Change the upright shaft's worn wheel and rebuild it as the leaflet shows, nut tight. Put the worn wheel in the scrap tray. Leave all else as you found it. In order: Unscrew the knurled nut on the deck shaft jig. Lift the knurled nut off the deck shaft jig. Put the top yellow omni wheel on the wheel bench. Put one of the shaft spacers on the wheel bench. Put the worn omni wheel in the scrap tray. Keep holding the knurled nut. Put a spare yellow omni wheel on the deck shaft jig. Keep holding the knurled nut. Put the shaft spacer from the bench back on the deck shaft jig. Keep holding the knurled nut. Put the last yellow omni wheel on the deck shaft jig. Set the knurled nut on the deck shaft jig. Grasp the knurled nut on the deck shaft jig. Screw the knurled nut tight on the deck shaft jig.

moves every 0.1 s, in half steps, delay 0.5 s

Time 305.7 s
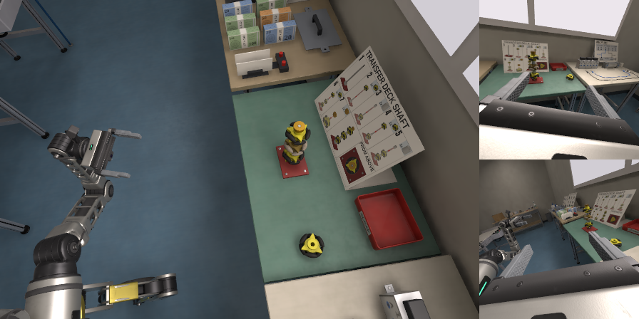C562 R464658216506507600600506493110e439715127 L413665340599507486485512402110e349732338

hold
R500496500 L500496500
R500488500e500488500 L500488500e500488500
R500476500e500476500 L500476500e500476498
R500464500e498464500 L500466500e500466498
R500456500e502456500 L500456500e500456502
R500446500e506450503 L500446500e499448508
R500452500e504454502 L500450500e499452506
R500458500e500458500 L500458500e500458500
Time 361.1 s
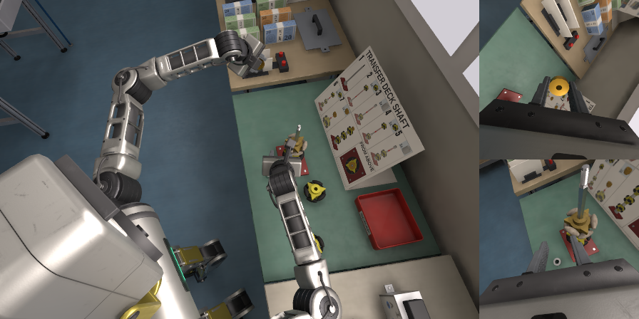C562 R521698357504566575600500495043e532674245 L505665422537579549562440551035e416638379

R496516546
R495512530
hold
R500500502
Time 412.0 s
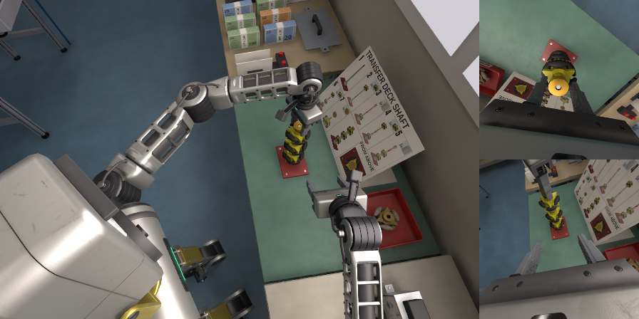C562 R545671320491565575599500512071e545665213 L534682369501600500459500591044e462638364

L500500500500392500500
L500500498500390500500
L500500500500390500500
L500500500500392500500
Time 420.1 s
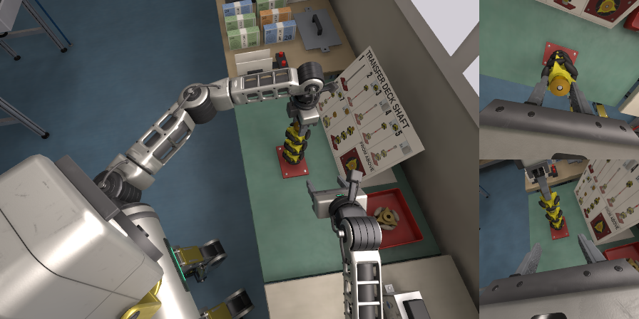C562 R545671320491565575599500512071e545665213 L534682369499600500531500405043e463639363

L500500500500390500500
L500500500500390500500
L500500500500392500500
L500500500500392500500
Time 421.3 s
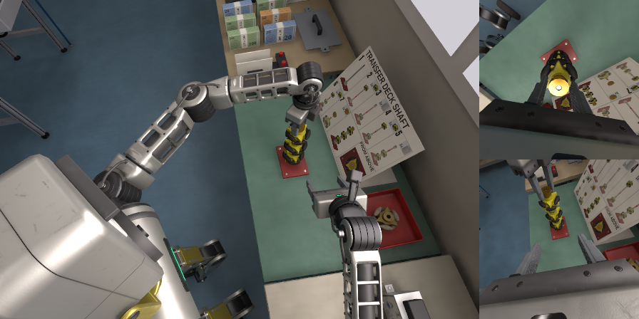C562 R545671320491565575599500512071e545665213 L534682369500600499559500581043e463638363

hold
hold
L500500500500544500500
L500500500500586500500
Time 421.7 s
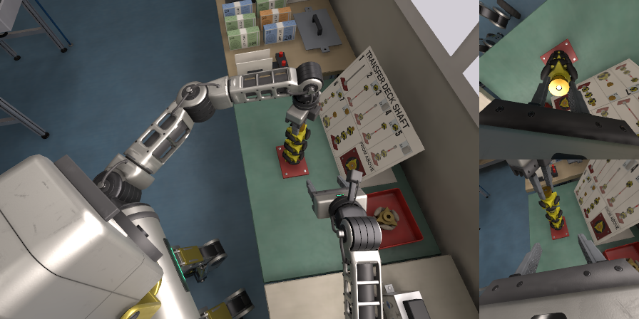C562 R545671320491565575599500512071e545665213 L534682369500600499558500581035e462638363

L500500500500602500500
L500500500500604500500
L500500500500604500500
L500500500500604500500
L500500500500604500500
L500500500500604500500
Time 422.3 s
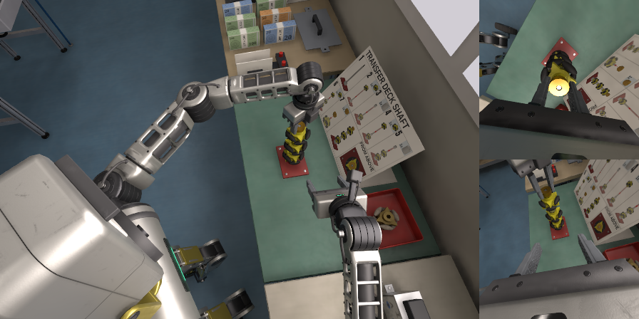C562 R545671320491565575599500512071e545665213 L534682369500600499586500552035e463638363

L500500500500604500500
L498500500500604500500
L498500500500604500500
L498500502500604500500
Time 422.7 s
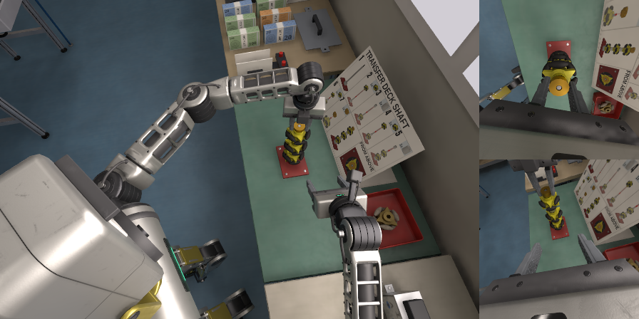C562 R545671320491565575599500512071e545665213 L534682369500600499597500478035e463638363

L498500502500604500500
L498500502500602500500
L498500502500602500500
L498500502500604500500
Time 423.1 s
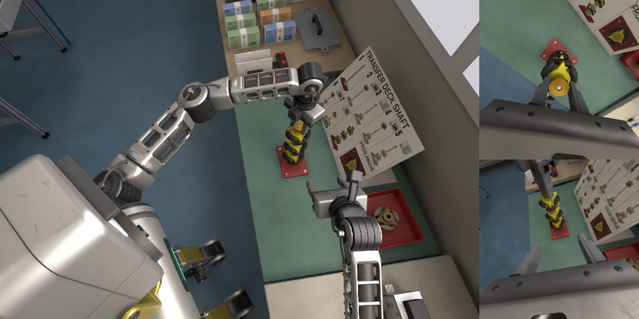C562 R545671320491565575599500512071e545665213 L534682369500600500554500416035e463638363

L498500502500604500500
L498500502500604500500
L498500502500604500500
L500500502500604500500
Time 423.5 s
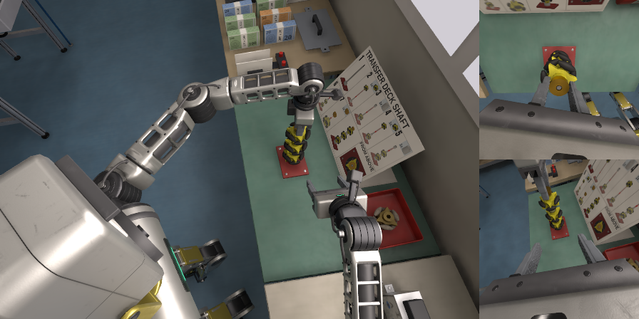C562 R545671320491565575599500512071e545665213 L534682369500600500481500402035e463638363

L500500502500604500500
L500500502500600500500
L500500502500588500500
L500500502500576500500
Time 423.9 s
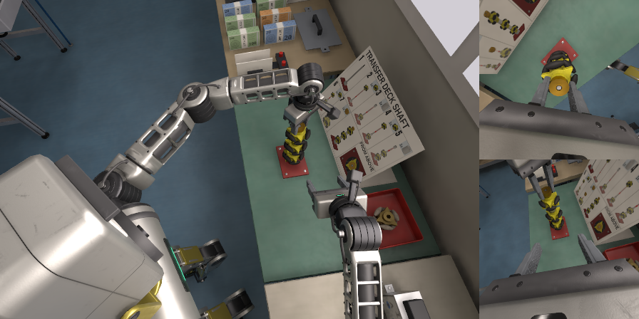C562 R545671320491565575599500512071e545665213 L534682368500600500418500443035e463638363

L500500502500568500500
L500500502500568500500
L500500500500568500500
L498500500500568500500
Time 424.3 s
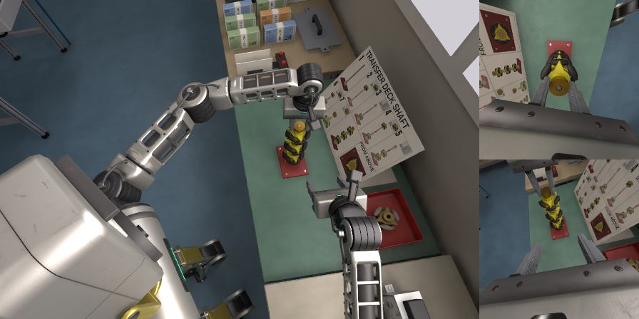C562 R544671320491565575599500512071e545665213 L534682368500600500401500513035e463638363

L500500500500566500500
L500500502500562500500
L498500502500542500500
hold
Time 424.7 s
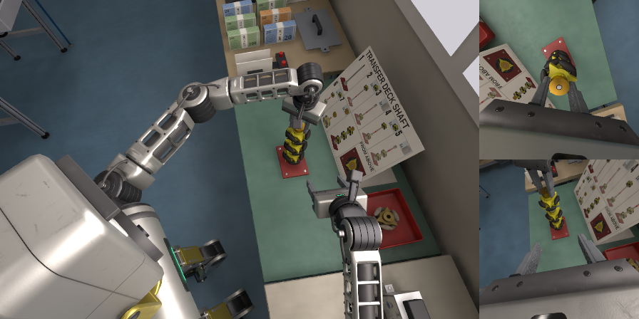C562 R545671320491565575599500512071e545665213 L534682369500600500420500559035e463638363

hold
hold
L498500502500504500515
hold
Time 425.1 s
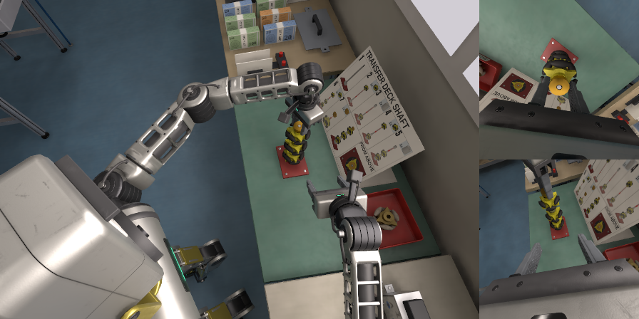C562 R545671320491565575599500512071e545665213 L534682369501600500452500588036e463639363

L500500500
hold
L500488498
L500468500
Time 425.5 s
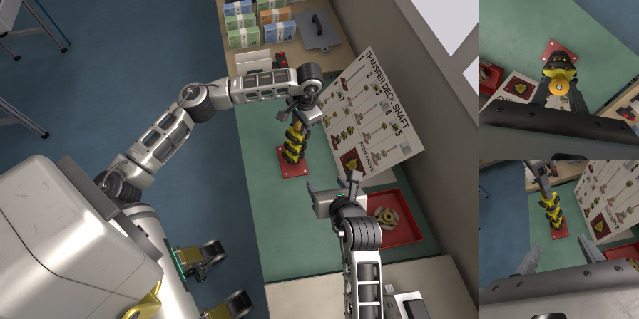C562 R545671320491565575599500512071e545665213 L534682369501600500455500589041e463639363

L497446508502498498503
L490432521507494493500
L478438542511490485506
L466460563516486477500
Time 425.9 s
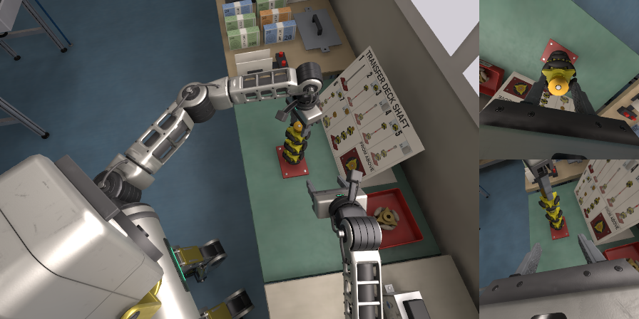C562 R545671320491565575599500512071e545665213 L534682369501600500456500590050e462639364

L461478577518482474506
L461486579521480472500
L461486579521480472507
L459484579520480474500
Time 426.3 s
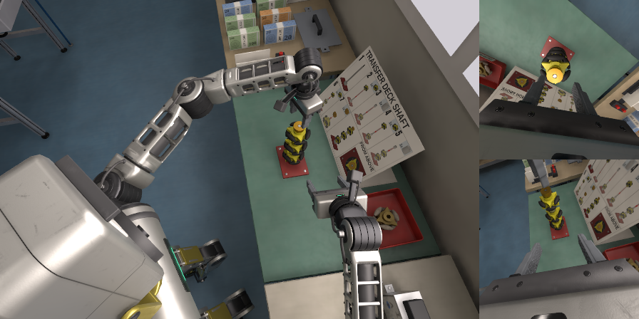C562 R545671320491565575599500512071e545665213 L533670372504600503454499589059e461634364

L459484579520482474506
L461486575520482474500
L466488563516484477500
L476490546511490485500
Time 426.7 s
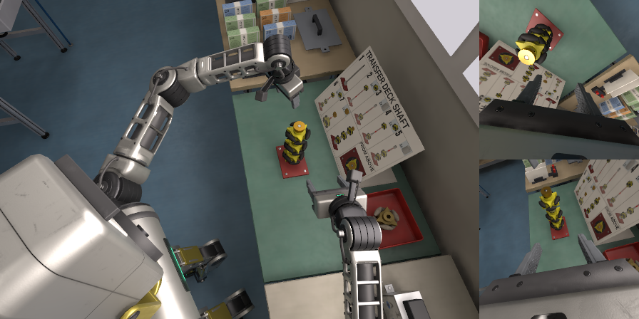C562 R545671320491565575599500512071e545665213 L524665388522596519442497581072e445633373

L486494527507494493500
hold
L500500502502500498503
hold
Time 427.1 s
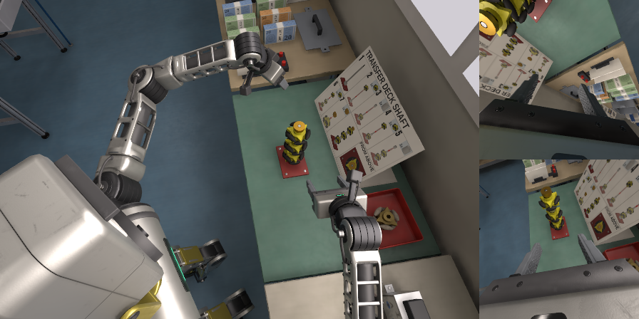C562 R544671320491565575599500512071e545665213 L516662404536586537431498572078e429636378

L500500500500500500500
hold
hold
hold
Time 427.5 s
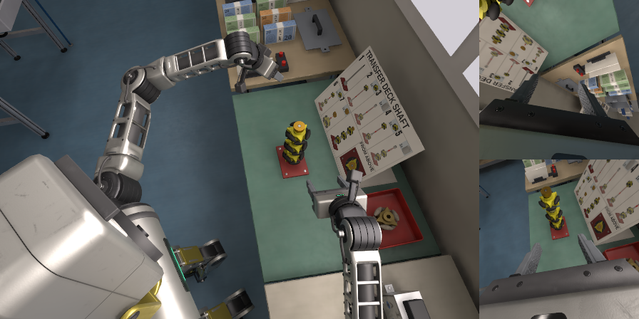C562 R545671320491565575599500512071e545665213 L513661409539582542428499569080e423637379

hold
hold
hold
hold
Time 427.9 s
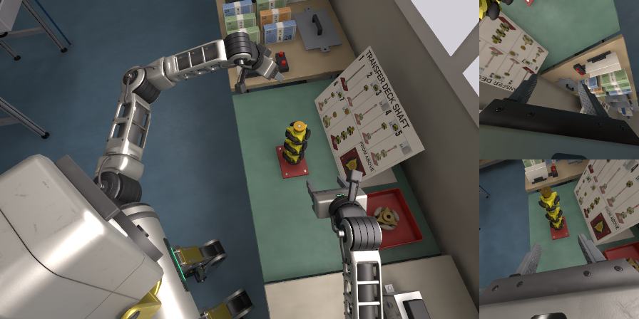C562 R545671320491565575599500512071e545665213 L513661409540582542428499570081e423637379

hold
hold
hold
hold
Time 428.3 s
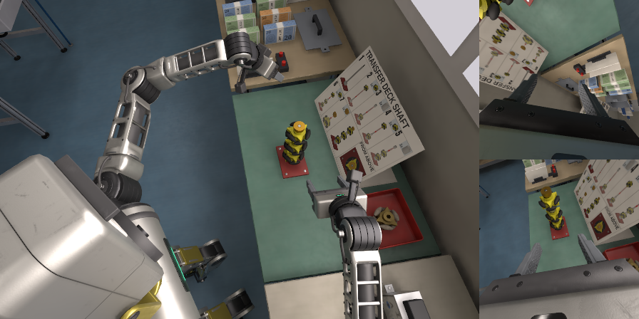C562 R545671320491565575599500512071e545665213 L513661409539582542428499569081e423637379

done
